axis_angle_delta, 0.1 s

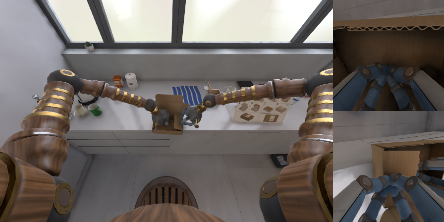R 578 -131 91, 3 47 -88, 75 57 33, 0, tips 0 -7 179, 10 1 180, 0 11 180, -9 2 179. L 619 8 21, 11 -35 -93, -58 74 -35, 0, tips 0 5 178, 10 -3 180, 1 -13 181, -8 -4 179. Base. Head 0 52. Camera 107 0 828, 62 0 -78, 0 -100 0

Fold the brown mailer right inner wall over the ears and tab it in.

right position: 0.1 0.3 -1.1; rotation: -1.00 0.05 0.05 5.8; thumb: 0.0 2.6 -1.9; index: -4.1 -0.1 -3.2; middle: 0.0 -4.0 -3.1; ring: 3.7 -0.1 -3.0
left position: 0.0 0.0 -1.4; rotation: 0.18 0.97 -0.14 0.5; thumb: 0.0 -2.4 -1.8; index: -4.0 0.3 -3.2; middle: -0.2 4.2 -3.2; ring: 3.9 0.4 -3.1
base: 0.0 0.0 0.0
